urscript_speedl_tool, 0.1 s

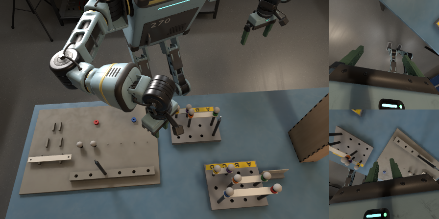R -13 684 344, 0 100 0, -65 0 -76, 32. L 396 693 802, 0 100 0, -90 0 -44, 110. Base. Camera 923, 0 85 53, 100 0 0

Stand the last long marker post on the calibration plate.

speedl(in_tool([-0.115, 0.208, 0.003, 0.00, 0.00, 0.00]), a=5) # right
rq_move(181) # right
speedl(in_tool([0.000, 0.000, 0.000, 0.00, 0.00, 0.00]), a=5) # left
rq_move(0) # left
set_base([0.000, 0.000, 0.00])
